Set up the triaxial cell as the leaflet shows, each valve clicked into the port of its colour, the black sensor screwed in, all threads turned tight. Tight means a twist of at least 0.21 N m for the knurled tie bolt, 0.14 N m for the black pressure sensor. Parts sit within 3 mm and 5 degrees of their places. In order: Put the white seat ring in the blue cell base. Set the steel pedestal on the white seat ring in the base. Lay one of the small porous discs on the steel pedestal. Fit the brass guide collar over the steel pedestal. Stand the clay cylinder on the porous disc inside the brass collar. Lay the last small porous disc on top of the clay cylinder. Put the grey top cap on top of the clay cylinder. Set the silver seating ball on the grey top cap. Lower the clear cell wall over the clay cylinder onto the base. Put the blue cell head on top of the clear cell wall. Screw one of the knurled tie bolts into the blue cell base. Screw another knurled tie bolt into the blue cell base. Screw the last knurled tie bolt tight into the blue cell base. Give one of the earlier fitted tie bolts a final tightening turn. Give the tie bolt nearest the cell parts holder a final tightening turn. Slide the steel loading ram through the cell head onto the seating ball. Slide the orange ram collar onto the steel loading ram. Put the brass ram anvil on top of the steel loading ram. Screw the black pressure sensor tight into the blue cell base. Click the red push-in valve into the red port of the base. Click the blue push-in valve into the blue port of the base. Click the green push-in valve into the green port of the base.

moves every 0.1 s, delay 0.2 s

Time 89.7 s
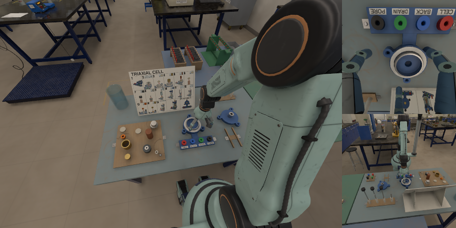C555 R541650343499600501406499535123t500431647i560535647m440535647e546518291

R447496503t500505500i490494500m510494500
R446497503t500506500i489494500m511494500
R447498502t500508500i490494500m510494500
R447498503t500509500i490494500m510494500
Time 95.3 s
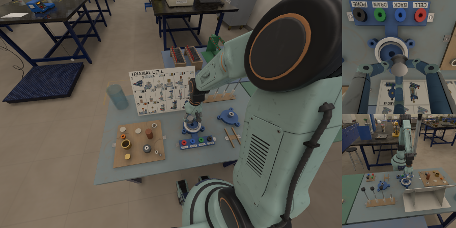C555 R534646346498600501406498535032t500477646i521513646m480512646e545517291

R501509500
hold
hold
hold
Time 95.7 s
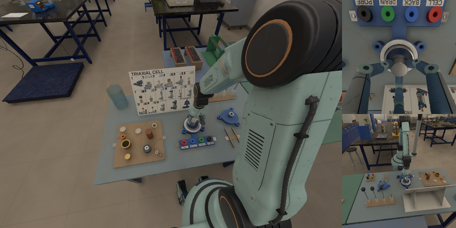C555 R536652346499600501406499535032t500477646i521513646m480512646e545519294

hold
R499500500
R499502500m520490490
R500503500
R500503499
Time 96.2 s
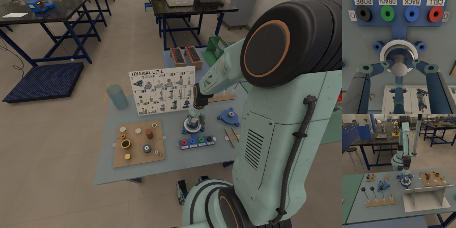C555 R536652346499600501406499535032t500477646i521513646m480512646e545520294

R500503499
R499503500
R499503500
R500504500
